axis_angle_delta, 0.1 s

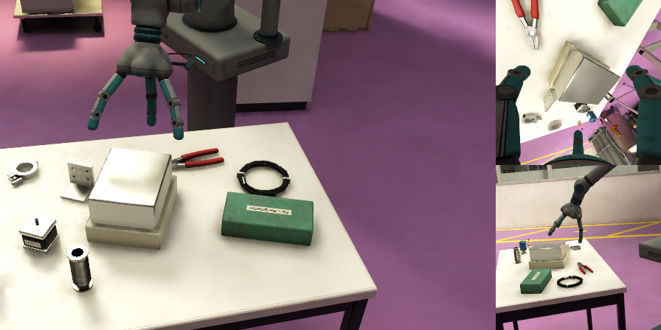R 522 421 186, 33 33 -88, 62 63 47, 184, tips 0 -105 179, 92 52 179, -92 52 179. Camera 1053 1355 935, -53 -57 -62, -77 64 7

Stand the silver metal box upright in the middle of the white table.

position: -0.4 -0.3 1.0; rotation: -0.71 0.71 -0.01 0.5; thumb: 0.0 0.0 0.0; index: 0.0 0.0 0.0; middle: 0.0 0.0 0.0
